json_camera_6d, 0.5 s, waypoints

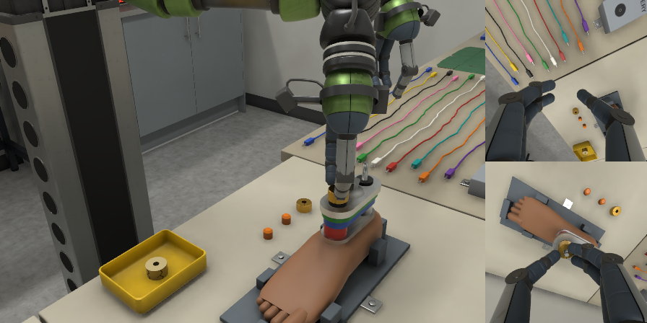R 129 25 597, 5 85 53, 13 -53 84, 13, tips 0 -17 146, 12 11 145, -12 14 146. L 270 -140 829, 4 89 46, 28 44 -86, 33, tips 0 25 145, 12 -24 147, -12 -25 147. Base. Camera 464, -4 -88 -47
{"right": {"position": [0.129, 0.025, 0.597], "rotation": [-0.990, -0.029, 0.136, 0.131, -0.531, 0.837], "gripper": 0.013, "thumb": [0.000, -0.017, 0.146], "index": [0.012, 0.011, 0.145], "middle": [-0.012, 0.014, 0.146]}, "left": {"position": [0.270, -0.140, 0.829], "rotation": [0.959, -0.160, 0.232, 0.279, 0.436, -0.856], "gripper": 0.033, "thumb": [0.000, 0.025, 0.145], "index": [0.012, -0.024, 0.147], "middle": [-0.012, -0.025, 0.147]}, "base": [0.000, 0.000, 0.000]}

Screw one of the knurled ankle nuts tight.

{"right": {"position": [0.127, 0.032, 0.601], "rotation": [-0.166, -0.452, 0.876, 0.981, -0.162, 0.102], "gripper": 0.013, "thumb": [0.000, -0.015, 0.145], "index": [0.012, 0.019, 0.150], "middle": [-0.012, 0.014, 0.146]}, "left": {"position": [0.272, -0.138, 0.829], "rotation": [0.960, -0.159, 0.233, 0.280, 0.437, -0.855], "gripper": 0.034, "thumb": [0.000, 0.026, 0.145], "index": [0.012, -0.025, 0.147], "middle": [-0.012, -0.025, 0.147]}, "base": [0.000, 0.000, 0.000]}
